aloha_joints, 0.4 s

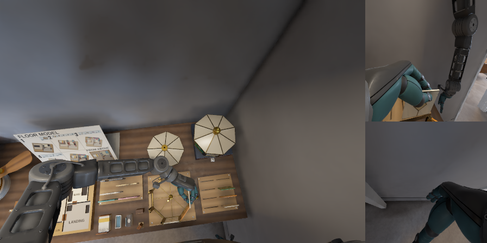R joints -36 -2 -10 36 115 21 16, -157 -222 627, 22 31 -93, -50 -78 -38, 96, tips 15 -12 123, 21 106 124, 4 106 125, -13 107 122. L joints 48 28 -113 93 136 -41 -61, 123 -29 968, -77 -11 -63, 3 98 -21, 0, tips 16 -40 124, 22 -53 126, 5 -52 124, -12 -51 121. Torso joints 681. Base. Head -7 69. Camera 216 -7 1740, 36 -4 -93, -12 -99 0
[0.843, 0.486, -1.969, 1.628, 2.372, -0.717, -1.070, 0.00, 0.016, -0.040, 0.124, 0.022, -0.053, 0.126, 0.005, -0.052, 0.124, -0.012, -0.051, 0.121, -0.631, -0.032, -0.173, 0.626, 2.001, 0.373, 0.277, 1.00, 0.015, -0.012, 0.123, 0.021, 0.106, 0.124, 0.004, 0.106, 0.125, -0.013, 0.107, 0.122, 0.681, 0.000, 0.000, 0.000, -0.118, 1.200]

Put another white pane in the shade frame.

[0.842, 0.445, -1.985, 1.579, 2.364, -0.718, -1.022, 0.00, 0.018, -0.073, 0.106, 0.018, -0.029, 0.113, 0.005, -0.045, 0.121, -0.012, -0.047, 0.119, -0.631, -0.033, -0.173, 0.625, 2.000, 0.373, 0.279, 1.00, 0.015, -0.012, 0.123, 0.021, 0.106, 0.124, 0.004, 0.106, 0.125, -0.013, 0.107, 0.122, 0.681, 0.000, 0.000, 0.000, -0.118, 1.200]
